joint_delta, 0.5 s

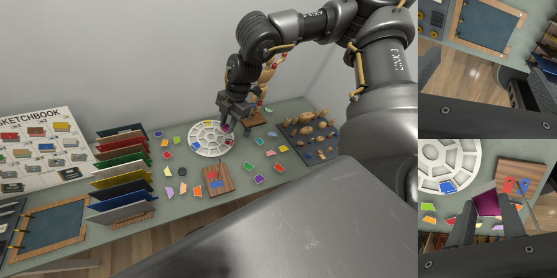R joints 112 45 -108 126 -70 15 67, 427 -245 217, -5 16 -99, -97 -25 0, 29. L joints -29 136 22 111 -60 31 140, 455 440 310, 0 0 -100, 0 -100 0, 110. Torso joints 691. Base. Head -25 53. Camera 117 -31 638, 54 -25 -80, -42 -91 0

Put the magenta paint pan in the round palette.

R356490438387575377374497 L499500500500501499501500 B500500500
